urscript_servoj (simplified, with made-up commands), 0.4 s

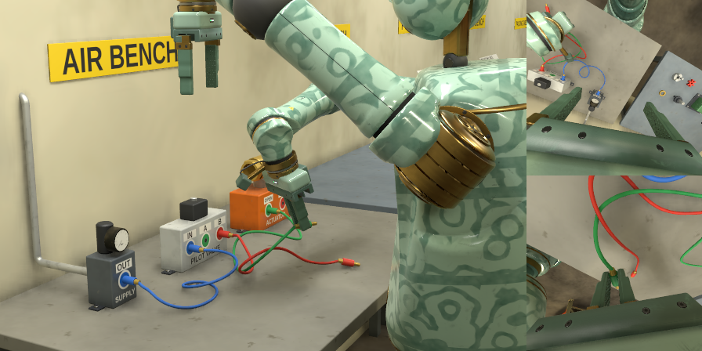R joints 103 47 -107 118 -122 117 -14, 361 -246 999, -25 -24 -94, 71 -71 0, 14. L joints 136 -1 -105 54 -94 128 -171, 482 -3 1304, 0 0 -100, 0 100 0, 110. Torso joints 359. Base. Camera 7 1237 1434, 27 -94 -22, -96 -28 -1
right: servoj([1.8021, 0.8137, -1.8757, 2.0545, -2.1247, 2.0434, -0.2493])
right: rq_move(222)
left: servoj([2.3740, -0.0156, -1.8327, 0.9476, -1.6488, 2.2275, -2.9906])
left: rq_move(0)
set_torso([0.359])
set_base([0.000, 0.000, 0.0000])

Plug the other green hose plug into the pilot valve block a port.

right: servoj([1.9024, 0.8061, -1.9709, 2.0118, -2.1688, 2.0201, -0.6028])
right: rq_move(255)
set_base([0.000, 0.000, -0.0002])
